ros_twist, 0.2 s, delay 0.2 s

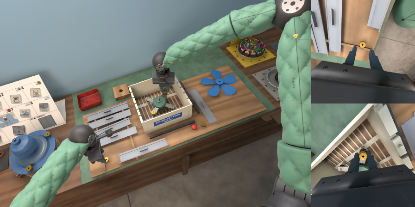R 751 -408 80, 0 0 -100, -82 -57 0, 23. L 739 60 82, 0 0 -100, -87 49 0, 37. Base. Camera 289 65 879, 45 -38 -81, -75 -65 -11

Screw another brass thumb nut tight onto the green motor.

right_twist: {linear: {x: -0.002, y: 0.000, z: 0.000}, angular: {x: 0.03, y: 0.02, z: -2.06}}
right_gripper: {position: 0.014}
left_twist: {linear: {x: 0.000, y: 0.002, z: 0.000}, angular: {x: 0.00, y: 0.00, z: 0.00}}
left_gripper: {position: 0.037}
cmd_vel: {linear: {x: 0.000, y: 0.000}, angular: {z: 0.00}}
